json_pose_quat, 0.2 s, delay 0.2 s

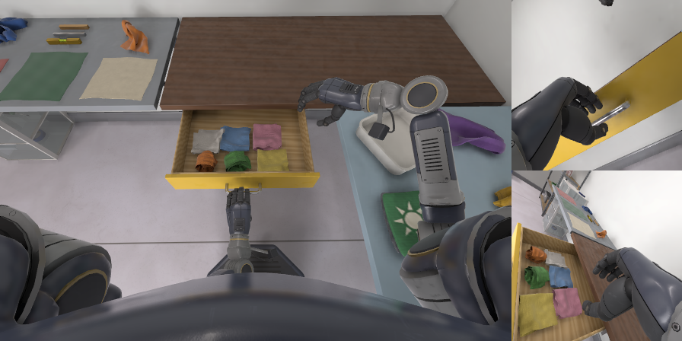R 482 -150 982, 21 33 -92, 49 78 39, 50, tips 15 14 124, 21 79 125, 4 80 125, -13 80 122, -28 82 109. L 342 36 725, 84 1 -54, -54 -1 -84, 26, tips 15 -27 124, 21 -67 126, 4 -67 125, -12 -68 122, -27 -70 109. Base. Head 0 63. Camera 95 -1 1413, 45 0 -89, 0 -100 0
{"right": {"position": [0.482, -0.150, 0.982], "rotation": [0.056, 0.271, 0.942, 0.191], "gripper": 0.050, "thumb": [0.015, 0.014, 0.124], "index": [0.021, 0.079, 0.125], "middle": [0.004, 0.080, 0.125], "ring": [-0.013, 0.080, 0.122], "little": [-0.028, 0.082, 0.109]}, "left": {"position": [0.342, 0.036, 0.725], "rotation": [0.339, -0.623, 0.618, -0.338], "gripper": 0.026, "thumb": [0.015, -0.027, 0.124], "index": [0.021, -0.067, 0.126], "middle": [0.004, -0.067, 0.125], "ring": [-0.012, -0.068, 0.122], "little": [-0.027, -0.070, 0.109]}, "base": [0.000, 0.000, 0.000], "head": [0.001, 1.101]}

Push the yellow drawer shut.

{"right": {"rotation": [0.056, 0.272, 0.942, 0.191]}, "left": {"position": [0.351, 0.036, 0.719], "gripper": 0.027, "thumb": [0.015, -0.026, 0.125], "index": [0.021, -0.068, 0.125], "middle": [0.004, -0.068, 0.125], "ring": [-0.012, -0.069, 0.122]}, "head": [0.000, 1.101]}
